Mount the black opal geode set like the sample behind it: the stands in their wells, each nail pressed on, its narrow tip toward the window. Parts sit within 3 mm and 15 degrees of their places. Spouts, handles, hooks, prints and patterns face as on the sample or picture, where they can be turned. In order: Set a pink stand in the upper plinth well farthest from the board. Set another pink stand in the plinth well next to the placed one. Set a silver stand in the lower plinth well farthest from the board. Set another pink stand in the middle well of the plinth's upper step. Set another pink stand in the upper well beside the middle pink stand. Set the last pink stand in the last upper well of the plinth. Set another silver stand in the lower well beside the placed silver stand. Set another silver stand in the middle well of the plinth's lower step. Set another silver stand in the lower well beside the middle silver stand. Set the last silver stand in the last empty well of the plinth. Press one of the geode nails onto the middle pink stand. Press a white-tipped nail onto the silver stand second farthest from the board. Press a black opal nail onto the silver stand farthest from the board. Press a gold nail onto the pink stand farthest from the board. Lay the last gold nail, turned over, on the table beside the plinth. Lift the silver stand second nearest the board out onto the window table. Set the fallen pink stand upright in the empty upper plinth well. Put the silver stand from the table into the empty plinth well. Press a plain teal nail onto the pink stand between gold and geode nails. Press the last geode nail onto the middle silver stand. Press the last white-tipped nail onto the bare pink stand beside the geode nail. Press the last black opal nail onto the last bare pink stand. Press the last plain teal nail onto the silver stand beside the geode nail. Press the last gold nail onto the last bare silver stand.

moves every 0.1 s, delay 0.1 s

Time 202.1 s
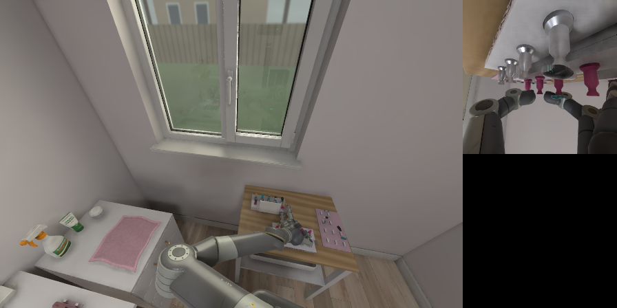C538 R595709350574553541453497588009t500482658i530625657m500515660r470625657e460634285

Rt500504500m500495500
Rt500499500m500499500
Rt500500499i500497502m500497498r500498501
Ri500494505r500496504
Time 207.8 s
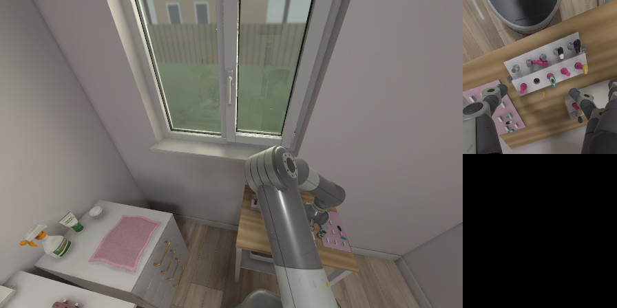C538 R592695347495600504416494554115t500426676i530624657m500564678r470625657e523566315

R500500497500492500500t500508500m500487501
R500500497500491500500t500508500m500488500
R500501496500491500500t500509500m500489500
R500501495499490500500t500509500m500488500e509493497
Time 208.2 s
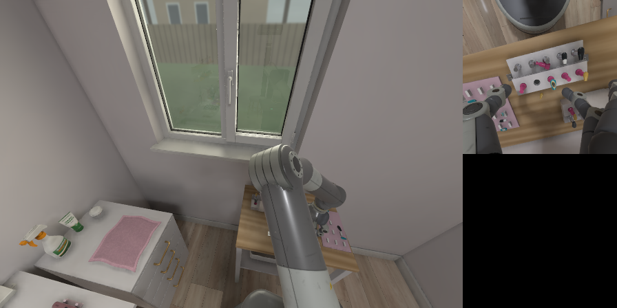C538 R592695346495600503410494543095t500434676i530624657m500552678r470625657e525564314

R500501495499489500500t500509500m500488500e515488494
R501500495500489500500t500510500m500488500e519485491
R501500495500489500500t500510500m500488500e519486490
R500500495500489500500t500510500m500488500e519487490
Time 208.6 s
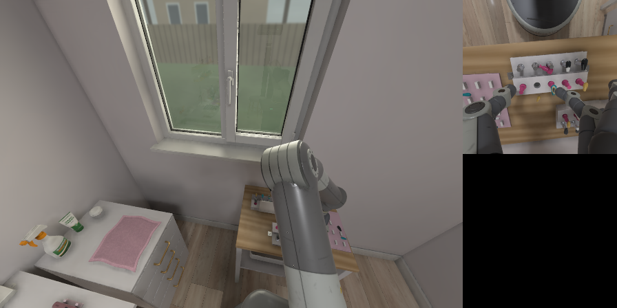C538 R592695344494600501403494525067t500445676i530624657m500536678r470625657e532558310

R500500495500488500500t500510500m500487500e519488490
R500500495500488500500t500511500m500494500e518489491
R500500495500488500500t500512500m500494500e518490491
R500501496500488500500t500512500e518491491
